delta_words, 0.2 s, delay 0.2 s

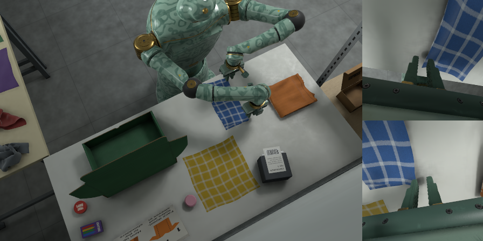R 277 1373 578, -1 100 -2, 89 2 45, 18. L 183 1374 784, -3 100 -2, -89 -3 -45, 18. Base. Camera 2210, -4 93 37, 100 5 0

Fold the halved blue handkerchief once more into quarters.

R left 17 up 44 near 10 ccw 5 tipright 1 open 15 L right 4 up 45 near 22 tipaway 1 cw 5 tipright 1 open 15 B500500500
